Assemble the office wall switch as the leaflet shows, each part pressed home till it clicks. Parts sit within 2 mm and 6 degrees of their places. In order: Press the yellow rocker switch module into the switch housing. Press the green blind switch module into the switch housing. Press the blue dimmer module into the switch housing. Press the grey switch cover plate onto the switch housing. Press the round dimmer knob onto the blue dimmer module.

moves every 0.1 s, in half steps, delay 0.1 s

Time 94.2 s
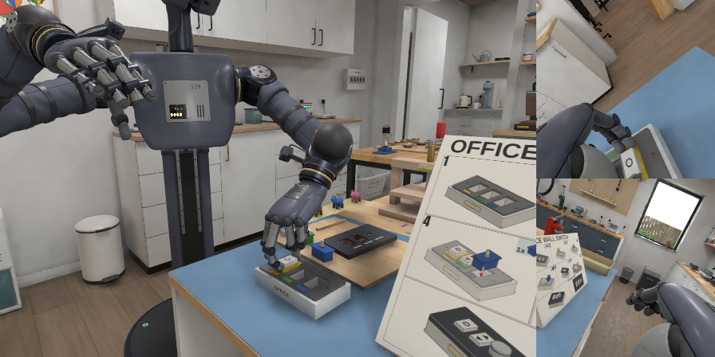C513 R457502354549586487555458428096t515488623i521606624m504606625r487607622l472604602e353506406 L507566380500600496574503568030t514476624i524432625m507429626r490458556l478458551e542534472

hold
hold
hold
L500510502r500499500
L500500502t502491498i499504499m500505498r500500502l501501501
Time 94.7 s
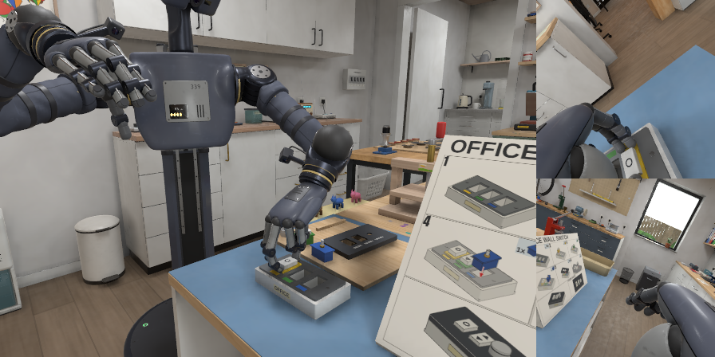C513 R457502354549586487555458428096t515488623i521606624m504606625r487607622l472604602e353506406 L507566380499600496574503568030t514476624i524432625m507429626r490458556l478458551e542534472

L500498500t501499500i500498500m500500499r500502506l501502505
Lt501505501i500494500m500497500r500502505l500501506
Lt501506501i500494500m500497500r500501507l500501507
Lt501506501
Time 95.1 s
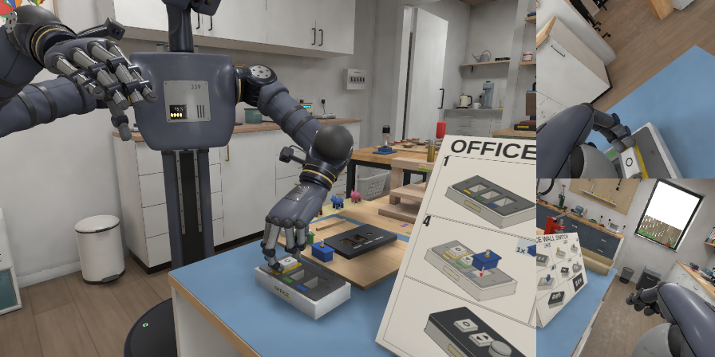C513 R457502354549586487555458428096t515488623i521606624m504606625r487607622l472604602e353506406 L508566380500600497574502568032t515476624i524430625m507428625r490459561l478460555e542534471

L500500500t500503500r500500504l501501503
Lt500501500
L500496500t500499500
L500484502
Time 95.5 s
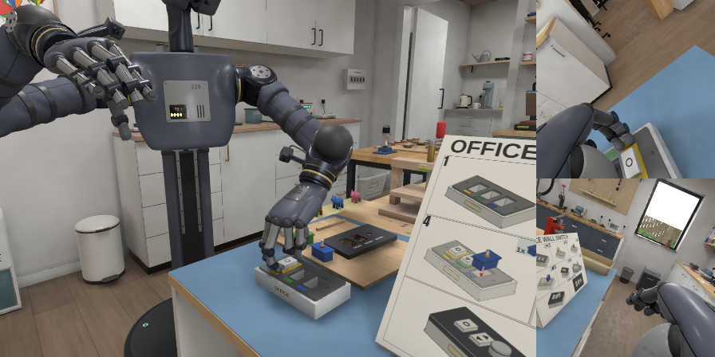C513 R457502354549586487555458428096t515488623i521606624m504606625r487607622l472604602e353506406 L508566380500600497574502567041t515482625i524426625m507426626r490460566l479461560e542534472

L501468504
L507454519500502500500
L512446539502506500500t500501500
L520456566502516500500
